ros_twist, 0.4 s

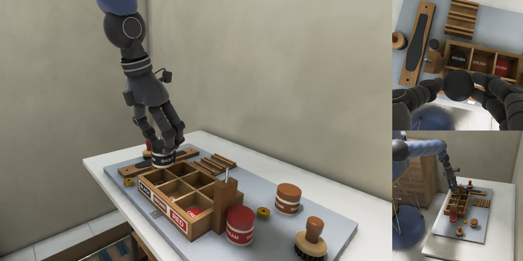R 693 -102 174, 30 5 -95, 20 -98 1, 45, tips 0 -34 177, 15 33 178, -15 33 178. Base. Camera 445 -565 376, 58 75 -31, 80 -60 3

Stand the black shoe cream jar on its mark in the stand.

twist: {linear: {x: -0.010, y: 0.014, z: -0.065}, angular: {x: 0.00, y: 0.00, z: 0.03}}
gripper: {position: 0.030}
thumb: {thumb_x: 0.000, thumb_y: 0.000, thumb_z: 0.000}
index: {index_x: 0.000, index_y: 0.000, index_z: 0.000}
middle: {middle_x: 0.000, middle_y: 0.000, middle_z: 0.000}
cmd_vel: {linear: {x: 0.000, y: 0.000}, angular: {z: 0.000}}
